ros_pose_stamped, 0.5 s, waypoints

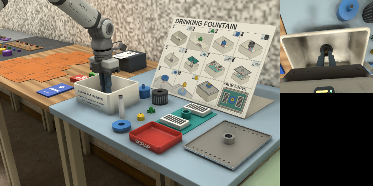R 634 252 48, -1 0 -100, 19 -98 -1, 12. Camera 150 -690 444, 52 77 -37, 82 -57 -6
pose: {position: {x: 0.6343, y: 0.2524, z: 0.0480}, orientation: {x: -0.995, y: -0.096, z: 0.006, w: 0.002}}
gripper: {position: 0.0123}

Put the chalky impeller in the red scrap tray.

pose: {position: {x: 0.6307, y: 0.2118, z: 0.1099}, orientation: {x: -0.995, y: -0.096, z: 0.005, w: 0.002}}
gripper: {position: 0.0003}
